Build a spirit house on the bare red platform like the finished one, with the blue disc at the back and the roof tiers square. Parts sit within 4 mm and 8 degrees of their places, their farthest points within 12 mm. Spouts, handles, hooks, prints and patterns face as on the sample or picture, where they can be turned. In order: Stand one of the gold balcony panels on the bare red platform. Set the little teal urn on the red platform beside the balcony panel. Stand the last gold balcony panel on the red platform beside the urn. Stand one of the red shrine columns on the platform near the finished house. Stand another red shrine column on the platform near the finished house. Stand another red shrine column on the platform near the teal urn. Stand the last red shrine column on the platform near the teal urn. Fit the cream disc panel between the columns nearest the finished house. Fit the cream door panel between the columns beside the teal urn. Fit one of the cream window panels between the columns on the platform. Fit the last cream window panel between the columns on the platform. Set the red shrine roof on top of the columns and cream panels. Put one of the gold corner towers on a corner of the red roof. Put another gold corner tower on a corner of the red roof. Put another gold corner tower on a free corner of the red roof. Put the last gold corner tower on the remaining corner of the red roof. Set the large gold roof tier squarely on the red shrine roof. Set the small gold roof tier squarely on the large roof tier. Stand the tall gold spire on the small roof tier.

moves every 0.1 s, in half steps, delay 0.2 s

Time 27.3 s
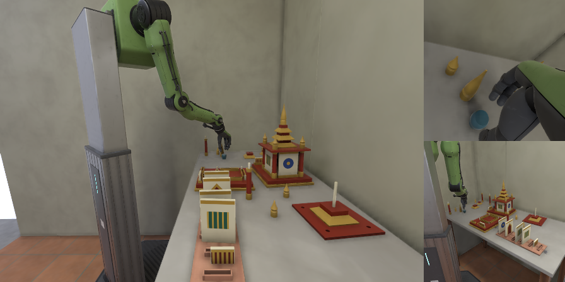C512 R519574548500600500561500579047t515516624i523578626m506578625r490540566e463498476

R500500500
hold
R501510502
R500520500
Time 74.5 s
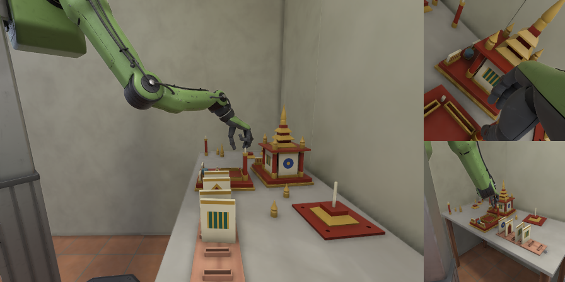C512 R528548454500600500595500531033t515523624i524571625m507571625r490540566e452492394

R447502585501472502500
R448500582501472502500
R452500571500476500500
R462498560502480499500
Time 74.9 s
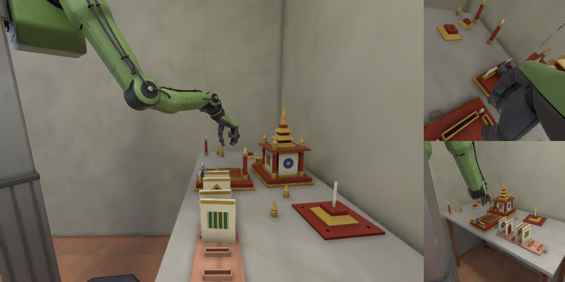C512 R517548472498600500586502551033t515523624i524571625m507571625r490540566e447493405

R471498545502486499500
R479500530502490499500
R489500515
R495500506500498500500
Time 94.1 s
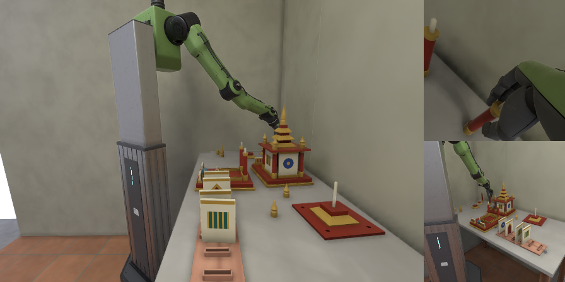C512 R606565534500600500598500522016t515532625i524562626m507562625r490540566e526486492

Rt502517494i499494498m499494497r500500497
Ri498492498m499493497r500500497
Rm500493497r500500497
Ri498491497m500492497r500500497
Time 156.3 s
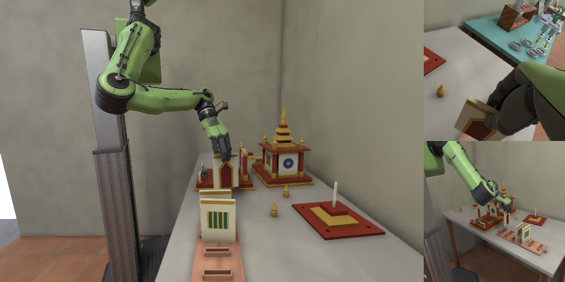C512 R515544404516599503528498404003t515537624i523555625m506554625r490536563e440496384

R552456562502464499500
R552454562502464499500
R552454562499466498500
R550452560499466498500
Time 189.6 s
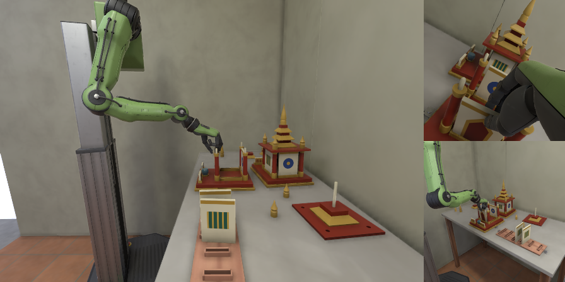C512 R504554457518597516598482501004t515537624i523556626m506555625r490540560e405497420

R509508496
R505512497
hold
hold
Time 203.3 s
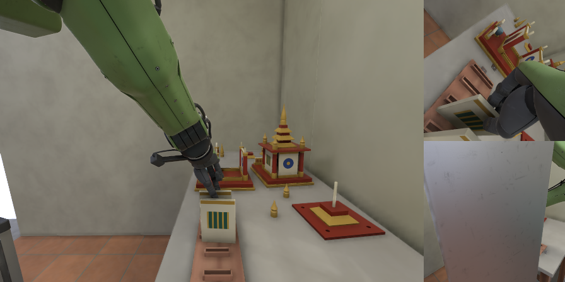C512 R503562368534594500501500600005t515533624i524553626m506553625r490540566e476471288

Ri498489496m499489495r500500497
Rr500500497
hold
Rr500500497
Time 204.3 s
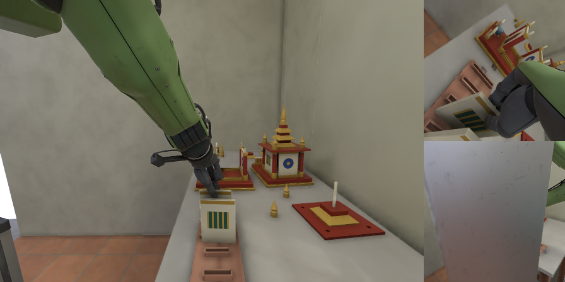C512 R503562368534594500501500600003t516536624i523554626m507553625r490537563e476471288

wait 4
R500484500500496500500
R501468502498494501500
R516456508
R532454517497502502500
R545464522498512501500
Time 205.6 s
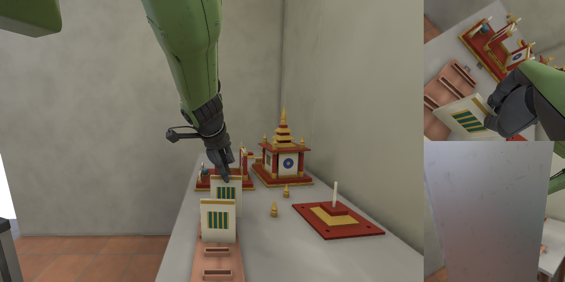C512 R513550373533594496508502600003t516536624i523554626m507553626r490537563e492461292

hold
hold
hold
R500500500 B500500501
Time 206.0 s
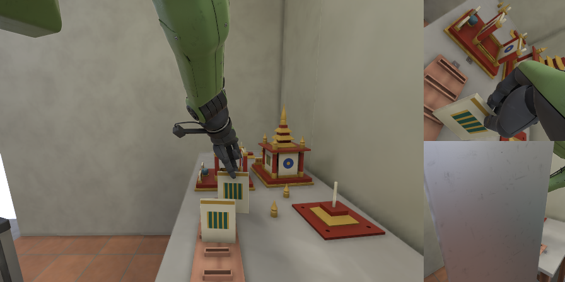C512 R515549374533594494514501599003t516536624i523554626m507553626r490537563e492461293

B501500509
B503500525
R500500503 B506500542
R499500506 B508500555
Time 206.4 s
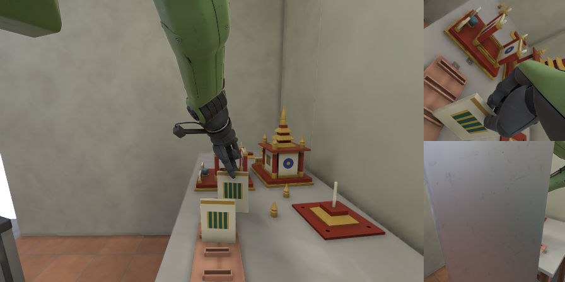C512 R514549378533594496510501599003t516536624i523554626m507553626r490537563e494461296

B509500563
B509501565
R497498500 B508500562
B507500552
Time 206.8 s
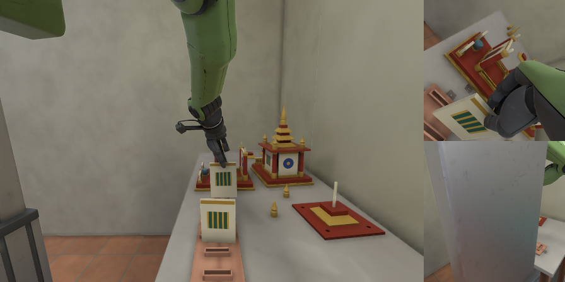C512 R507550404533594502492501600003t516536624i523554626m507553626r490537563e502461319

B505500539
B503500524
R500500497
R502500496
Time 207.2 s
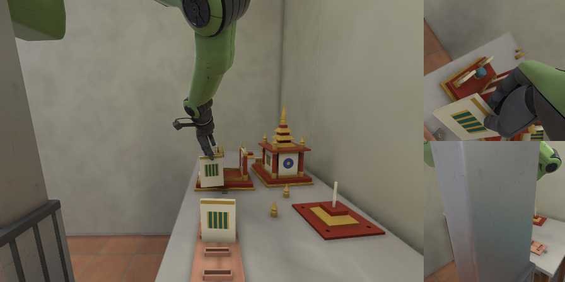C512 R499549420533594506480501598003t516536624i523554626m507553626r490537563e505462335

hold
hold
hold
hold
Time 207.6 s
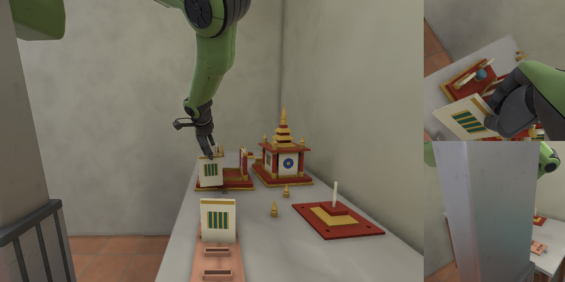C512 R499549419533594506480501598003t516536624i523554626m507553626r490537563e505461335

R507496503500506500500
R518490504497512500500
R529482509497520500500
R538478515499526498500
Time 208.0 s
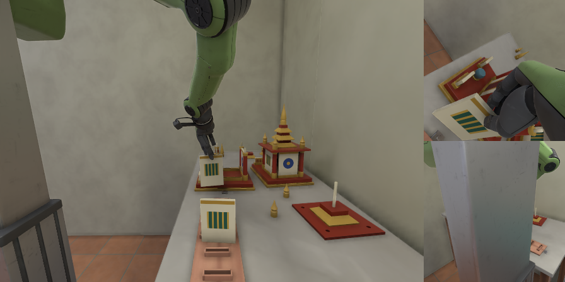C512 R501549420533594503484502599003t516536624i523554626m507553626r490537563e506460336

R543472519499530496500
R548466522502532496500
R551460530506532495500
R553460536508526494500
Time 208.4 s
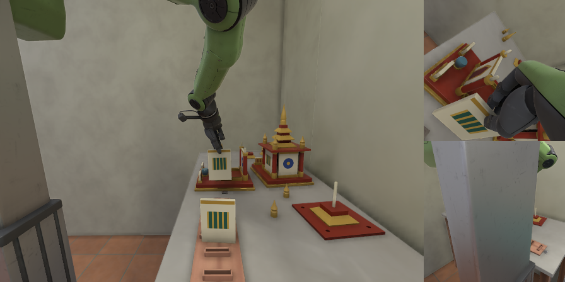C512 R512542424534594495509502600003t516536624i523554626m507553626r490537563e511455342

R541474540509506496500
R525492541508482497500
R511506536509472499500
R505514531511472502500
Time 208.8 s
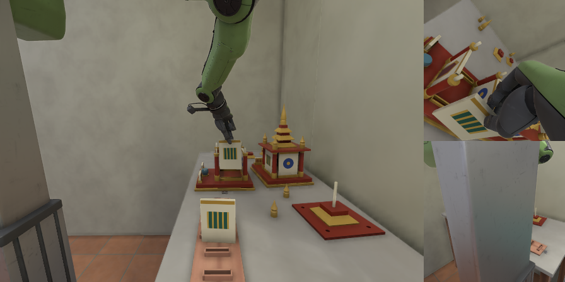C512 R520537433537593501508496600003t516536624i523554626m507553626r490537563e515451348

R503524528513480501500
R500532527512490499500
R497534520509496499500
R497532512506500498500
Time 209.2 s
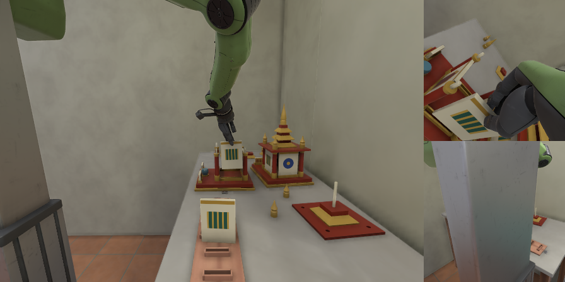C512 R520542438535593512496488599003t516536624i523554626m507553626r490537563e510460346

R499530508
R498526504
R498516501
R500506500500500500500
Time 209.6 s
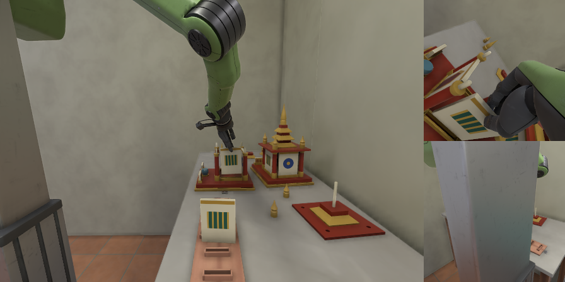C512 R520549440536592515496485599003t516536624i523554626m507553626r490537563e503470346

R500500500
hold
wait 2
R500504500501498502500
R500510500503498500500
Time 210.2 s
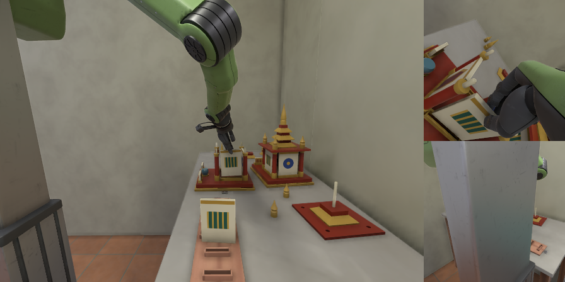C512 R520550440536592515496485599003t516536624i523554626m507553626r490537563e502471346

R500510500
R500508500
R497506500
R496502501
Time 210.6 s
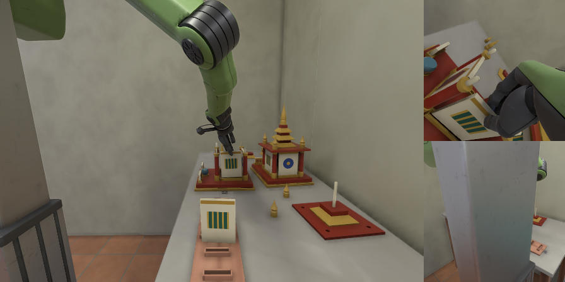C512 R520552440536592517495484599003t516536624i523554626m507553626r490537563e501472346

R496500501
R496500501
hold
R497500500501500502500
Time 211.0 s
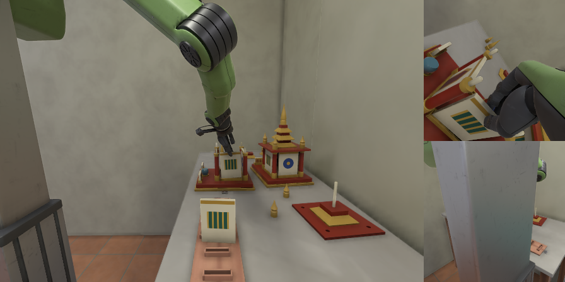C512 R519552440536592517495484599003t516536624i523554626m507553626r490537563e500473346

hold
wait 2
R497498500
hold
hold
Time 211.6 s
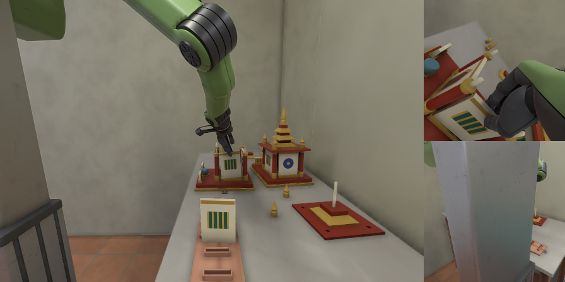C512 R519552440535592517495484599003t516536624i523554626m507553626r490537563e500473346

R498500501
hold
hold
R497500500
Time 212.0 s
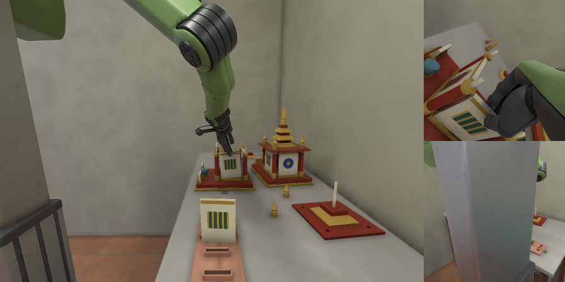C512 R518552440535592517495484599003t516536624i523554626m507553626r490537563e500473346

hold
R497502500
R497506500
R497508500
R500508500
hold
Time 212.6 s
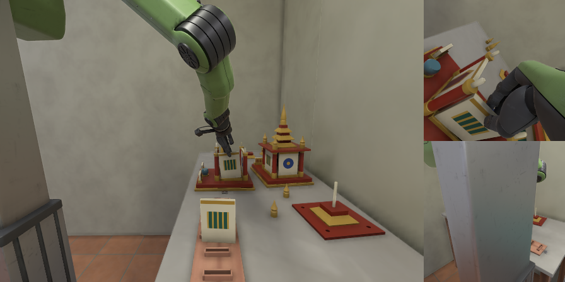C512 R518553440535592517495484599003t516536624i523554626m507553625r490537563e499474346

hold
hold
R504504502500500500500
R509506506502500499500
R513508508503500500500
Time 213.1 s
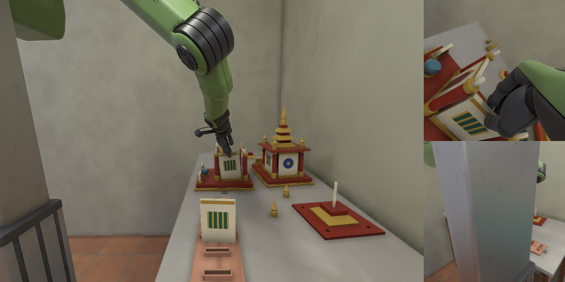C512 R518553441535592517495483598003t516536624i523554626m507553625r490537563e499475346

R511508509503500500500
R509510506
R505512504502500499500
R503512500
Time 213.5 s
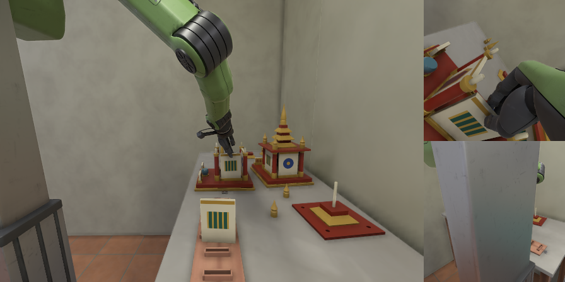C512 R520554442536591519495481598003t516536624i523554626m507554626r490537563e498476348

hold
hold
hold
R500504500t501510497i499495498m499494497r500499501
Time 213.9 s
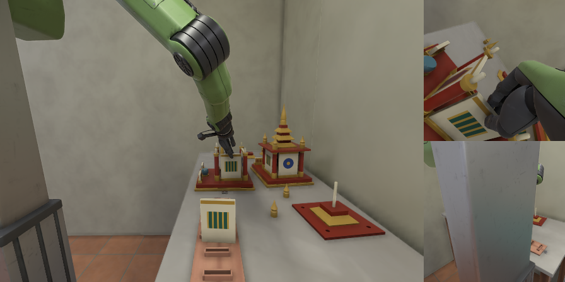C512 R520555443536591520494481598003t515537623i523554626m507554626r490537563e497477348

R500500500t500499500i500499500m500499500r500500499
R500500500500500500500t500499500i500502500m500501500r500501500
Rt500498500i500503500m500503500r500501500
Rt500497500i500504500m500504500
R500498500t500492500i500510499m500512499
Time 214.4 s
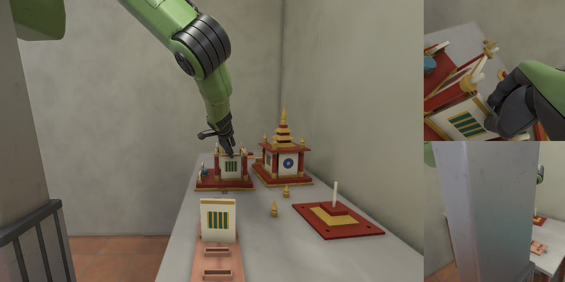C512 R520555443536591520495481598007t515534624i524556626m507556626r490537563e498477348

R500480500500498500500t500491500i500510499r500502502
R499460498500494500500t500495501
R494452485494488499500m499502500r500502502
R485456472492484499500
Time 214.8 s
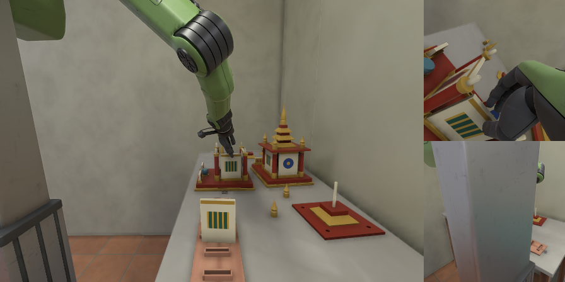C512 R520551443536591520493481598026t515526624i524566625m507567625r490538565e501473347

R480476465489484498500r500501501
R480496465490488497500
R486504478494492499500
hold
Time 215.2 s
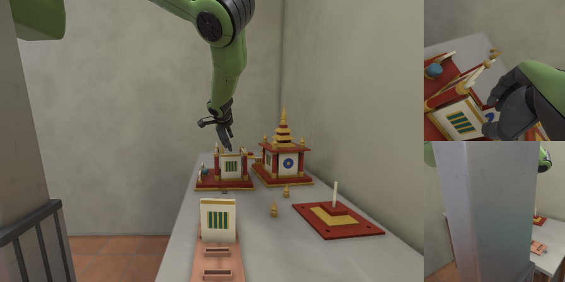C512 R517545436535592518482488598026t515527625i524567625m506567626r490540566e509461344

hold
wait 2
B500500499
B500500492
B500500479
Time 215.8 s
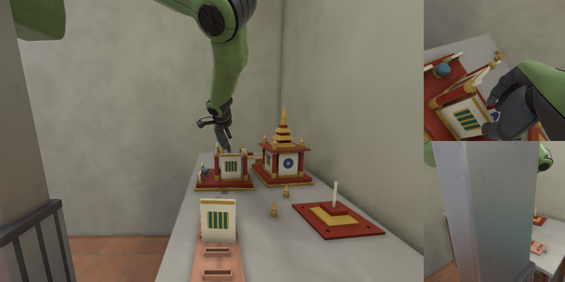C512 R516546435535592518480489597026t515527625i524567625m506567626r490540566e509460344

R500500497 B500500463
B500500450
B500500440
R502500499 B500500433
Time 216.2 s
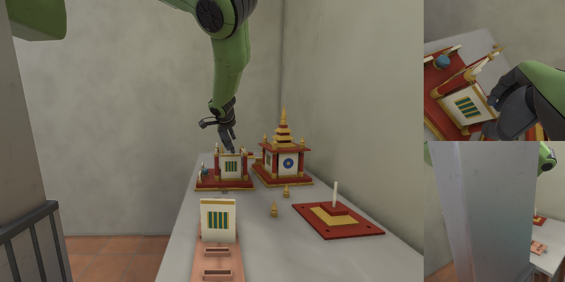C512 R523546425536592514488489599026t515527625i524567625m506567626r490540566e508460332

R500500500500502500500 B500500429
B500500429
B500500432
B500500439
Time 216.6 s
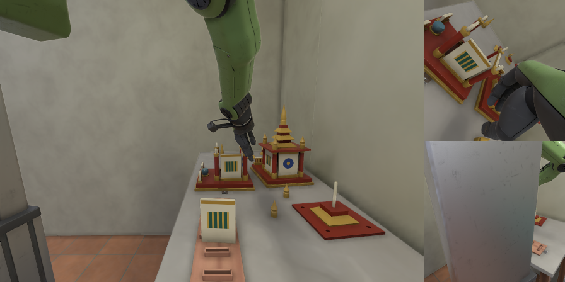C512 R536546397538592507509489599026t515527625i524567625m506567626r490540566e502460309

B500500449
B500500462
B500500475
hold
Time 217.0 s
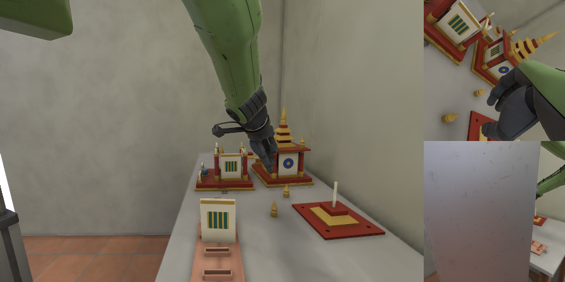C512 R542546372539592500526489596026t515527625i524567625m506567626r490540566e494460293

R500498503
hold
R498500501
R498500501500498500500
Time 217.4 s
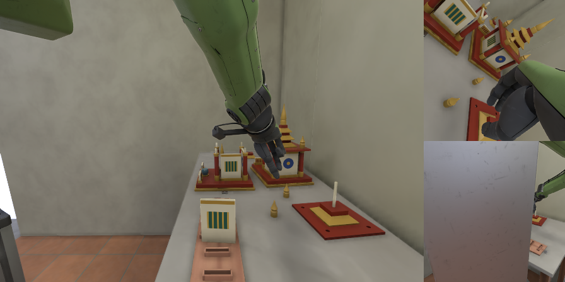C512 R542545368539592499529489595026t515527625i524567625m506567626r490540566e493460291

R500500500
hold
R500500500
hold
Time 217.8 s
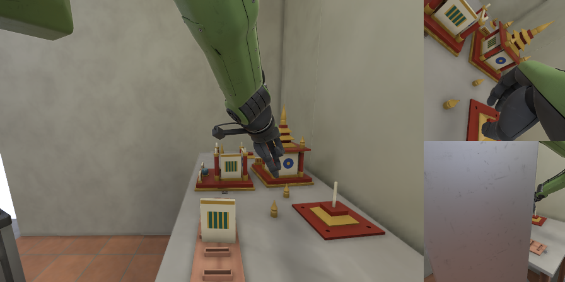C512 R542546368539592499528489595026t515527625i524567625m506567626r490540566e493460291

hold
R488500497497494500500
R471502491496488501500
R453504487492482503500
R437506481491478504500
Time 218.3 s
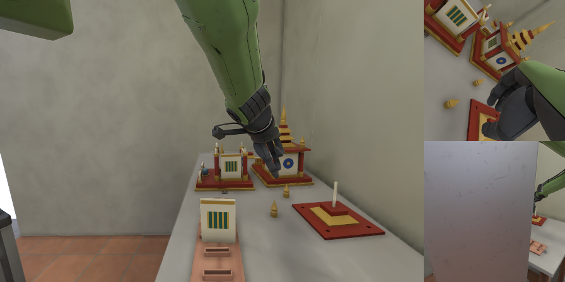C512 R540546368539592499525490596026t515527625i524567625m506567626r490540566e493459290

R424506476491474504500
R414506473489470505500
R410506471490472507500
R412506470493478507500
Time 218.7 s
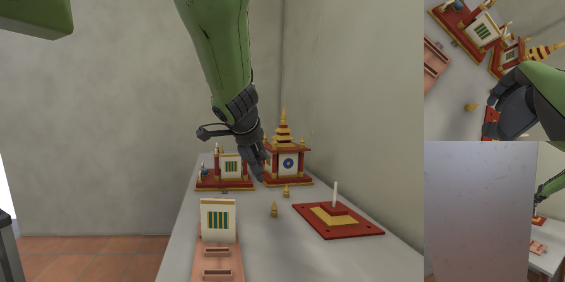C512 R526547363536593500508497600026t515527625i524567625m506567626r490540566e492453286

R423510472495488506500
R436512477496496505500
R460512485500504503500
R481512494498510501500
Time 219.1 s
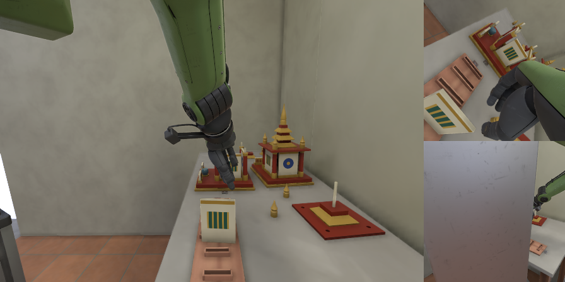C512 R508549357532595500494502600026t515527625i524567625m506567626r490540566e486452281

R494508499500508500500
hold
hold
hold
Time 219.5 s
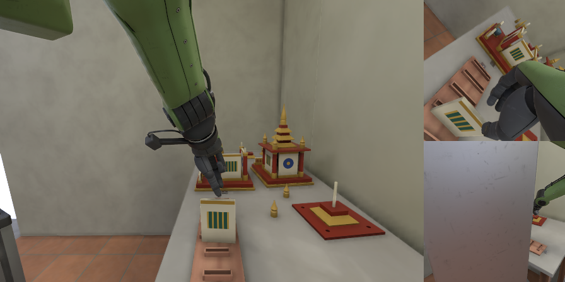C512 R504552356532595498499503600026t515527625i524567625m506567626r490540566e482456279

hold
R497512500502506499500
R497528500503510498500
R497532500502512496500
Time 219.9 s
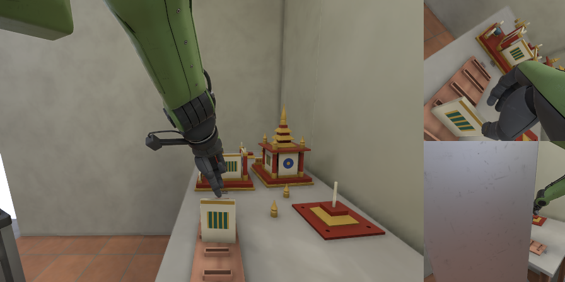C512 R504553356532595498501502600026t515527625i524567625m506567626r490540566e480457279

R497532500500512497500
R498530501502510499500
R500526503502506499500
R501514502
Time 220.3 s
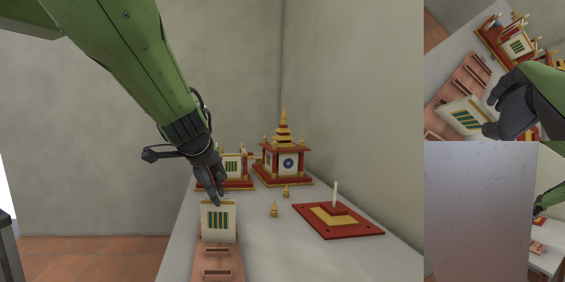C512 R503560355533594496509501600026t515527625i524567625m506567626r490540566e470466280

R500504500500502500500
hold
hold
Rt500506500i500497501m500494500
